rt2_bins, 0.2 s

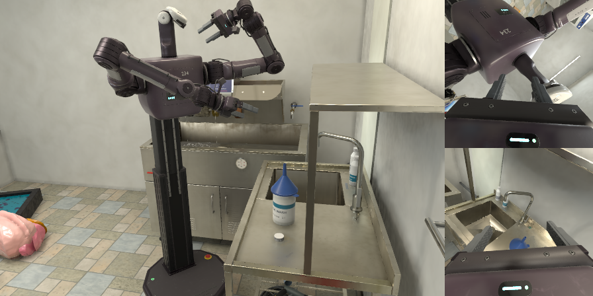R 452 163 1320, 22 88 -42, 93 -6 36, 110. L 173 130 1624, -60 -65 -47, 20 -69 69, 51. Camera 1576 -600 1656, -82 46 -34, 51 86 -5

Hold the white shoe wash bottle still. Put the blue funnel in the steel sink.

0 130 128 116 134 132 118 0 147 112 109 144 133 147 150
